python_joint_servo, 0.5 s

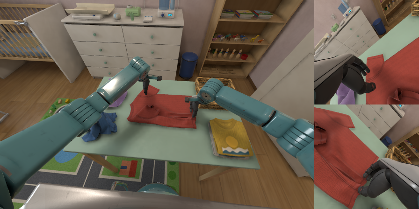R joints 60 31 -70 87 44 -76 54, 519 -157 828, -30 0 -95, 95 0 -30, 30, tips 15 24 124, 21 69 125, 4 69 125. L joints 59 8 -46 62 19 -78 43, 627 115 870, -14 1 -99, -98 -13 14, 34, tips 15 -22 124, 21 -71 125, 4 -71 125. Torso joints 325. Base. Camera 137 7 1374, 61 5 -79, 9 -100 0
right.servo_j([1.047, 0.541, -1.222, 1.520, 0.767, -1.325, 0.935])
right.gripper.move(0.030)
right.move_thumb(0.015, 0.024, 0.124)
right.move_index(0.021, 0.069, 0.125)
right.move_middle(0.004, 0.069, 0.125)
left.servo_j([1.031, 0.133, -0.805, 1.084, 0.329, -1.366, 0.750])
left.gripper.move(0.034)
left.move_thumb(0.015, -0.022, 0.124)
left.move_index(0.021, -0.071, 0.125)
left.move_middle(0.004, -0.071, 0.125)
torso.move(0.325)
base.move(0.000, 0.000, 0.000)

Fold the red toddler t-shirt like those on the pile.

right.servo_j([1.061, 0.562, -1.241, 1.631, 0.593, -1.282, 1.052])
right.gripper.move(0.029)
right.move_thumb(0.015, 0.025, 0.124)
left.servo_j([1.030, 0.132, -0.806, 1.080, 0.328, -1.363, 0.749])
left.move_thumb(0.015, -0.023, 0.124)
torso.move(0.326)
